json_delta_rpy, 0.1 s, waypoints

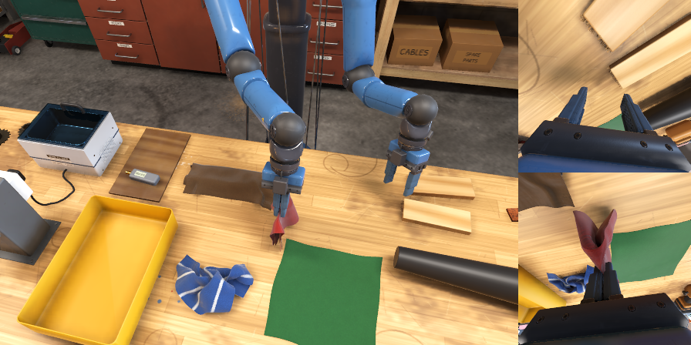R 680 72 1016, 34 -3 -94, 9 100 0, 6. L 519 384 961, 34 -3 -94, 73 64 24, 60. Camera 1181 131 1799, -61 -13 -78, -16 99 -4

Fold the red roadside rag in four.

{"right": {"position": {"x": -1.6, "y": -13.7, "z": -17.0}, "rotation": {"roll": -0.7, "pitch": 0.1, "yaw": 0.3}, "grip": 0.08}, "left": {"position": {"x": 0.0, "y": 0.6, "z": 0.4}, "rotation": {"roll": 0.1, "pitch": -0.2, "yaw": -0.3}}}
